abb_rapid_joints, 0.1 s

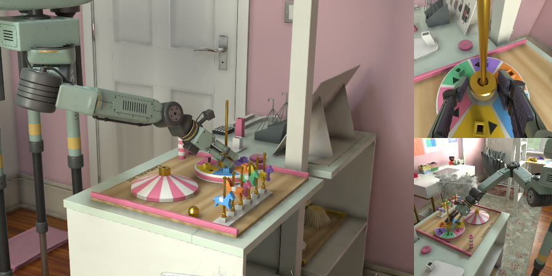R joints 43 99 -104 128 -108 22 19, 622 313 826, 18 77 -61, 97 -22 0, 54. Torso joints 616. Base. Camera 1714 -915 1364, -66 70 -28, 72 69 1
MoveAbsJ [42.6,98.8,-104.3,128.1,-107.6,22.1,19.5], vmax, fine, tool0;
g_MoveTo 54.4;
Set_torso [616.1];
Set_base [0.0,0.0,0.0];

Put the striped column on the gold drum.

MoveAbsJ [43.1,99.6,-104.1,128.5,-106.4,21.8,18.8], vmax, fine, tool0;
g_MoveTo 63.4;
Set_base [-0.2,0.0,0.0];
